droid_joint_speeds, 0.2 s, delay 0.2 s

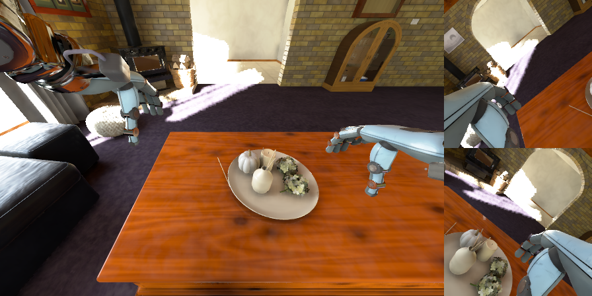R joints 5 84 49 140 72 -80 47, 518 -300 347, 0 0 -100, 100 0 0, 108, tips 16 23 126, 25 155 127, 7 155 127, -11 156 122, -28 156 103. L joints 95 85 -28 133 74 -96 67, 578 175 428, 0 0 -100, -100 0 0, 108, tips 16 -23 126, 25 -155 127, 6 -155 127, -11 -156 122, -28 -156 103. Torso joints 85. Camera 273 0 596, 78 0 -63, 0 -100 0

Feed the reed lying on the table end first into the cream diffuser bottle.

[0.22, -0.08, 0.01, 0.02, 0.06, -0.19, -0.05, 0.00, 0.000, 0.000, 0.000, 0.000, 0.000, 0.000, 0.000, 0.000, 0.000, 0.000, 0.000, 0.000, 0.000, 0.000, 0.000, -0.08, -0.12, 0.28, 0.01, 0.01, -0.22, -0.04, 0.00, 0.000, 0.000, 0.000, 0.000, 0.000, 0.000, 0.000, 0.000, 0.000, 0.000, 0.000, 0.000, 0.000, 0.000, 0.000, -0.057]
